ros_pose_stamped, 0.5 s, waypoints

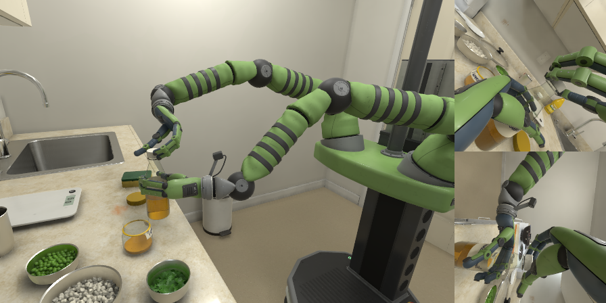R 899 -100 185, 70 52 -49, -53 84 13, 58, tips 15 5 146, 23 78 144, 6 77 143. L 896 -125 98, 50 -86 -9, -87 -50 -4, 41, tips 15 -2 148, 24 -62 143, 6 -55 145. Camera 1000 531 408, -44 -83 -34, -89 46 2
right_pose: {position: {x: 0.8986, y: -0.1004, z: 0.1848}, orientation: {x: -0.211, y: 0.837, z: 0.195, w: 0.466}}
right_gripper: {position: 0.0577}
right_thumb: {thumb_x: 0.0153, thumb_y: 0.0046, thumb_z: 0.1457}
right_index: {index_x: 0.0233, index_y: 0.0775, index_z: 0.1436}
right_middle: {middle_x: 0.0063, middle_y: 0.0772, middle_z: 0.1434}
left_pose: {position: {x: 0.8958, y: -0.1248, z: 0.0978}, orientation: {x: 0.630, y: -0.382, z: 0.593, w: 0.325}}
left_gripper: {position: 0.0410}
left_thumb: {thumb_x: 0.0154, thumb_y: -0.0025, thumb_z: 0.1476}
left_index: {index_x: 0.0238, index_y: -0.0621, index_z: 0.1431}
left_middle: {middle_x: 0.0061, middle_y: -0.0548, middle_z: 0.1453}

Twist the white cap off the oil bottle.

right_pose: {position: {x: 0.8927, y: -0.0967, z: 0.1862}, orientation: {x: 0.003, y: 0.892, z: 0.058, w: 0.449}}
right_gripper: {position: 0.0573}
right_thumb: {thumb_x: 0.0152, thumb_y: 0.0039, thumb_z: 0.1457}
right_index: {index_x: 0.0232, index_y: 0.0766, index_z: 0.1435}
right_middle: {middle_x: 0.0065, middle_y: 0.0776, middle_z: 0.1433}
left_pose: {position: {x: 0.8955, y: -0.1231, z: 0.0923}, orientation: {x: 0.630, y: -0.379, z: 0.593, w: 0.328}}
left_gripper: {position: 0.0256}
left_thumb: {thumb_x: 0.0160, thumb_y: -0.0327, thumb_z: 0.1487}
left_index: {index_x: 0.0204, index_y: -0.0389, index_z: 0.1353}
left_middle: {middle_x: 0.0055, middle_y: -0.0442, middle_z: 0.1414}
